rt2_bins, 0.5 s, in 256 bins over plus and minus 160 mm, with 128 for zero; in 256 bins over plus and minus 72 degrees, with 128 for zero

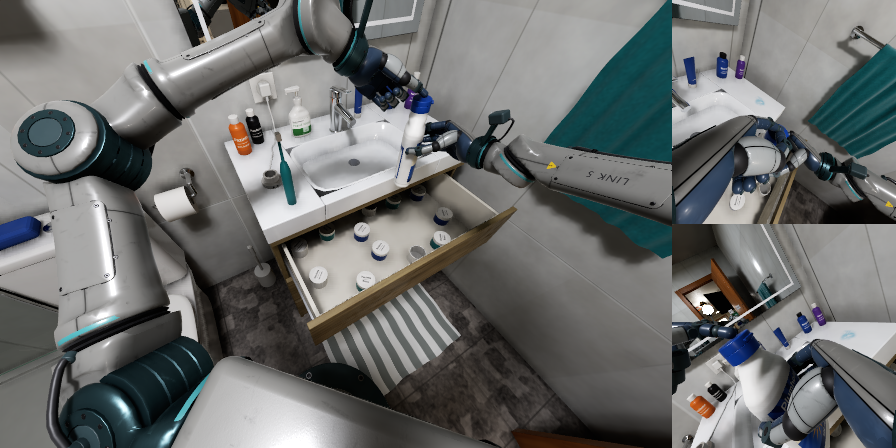R 647 -27 1026, 2 94 -34, 100 -3 0, 73, tips 14 2 123, 20 90 122, 3 89 123, -13 88 119, -28 85 105. L 583 -8 1134, -25 -83 -50, -95 10 30, 0, tips 33 -78 95, 30 -111 115, 5 -29 74, -8 -26 68, -19 -28 64. Camera 124 20 1323, 60 17 -79, 27 -96 0

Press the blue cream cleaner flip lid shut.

0 132 114 101 101 121 138 95 128 128 128 128 128 128 128 128 128 128 127 128 128 128 128 124 184 148 128 128 128 255 128 128 128 129 128 128 128 128 128 128 128 128 128 128 128
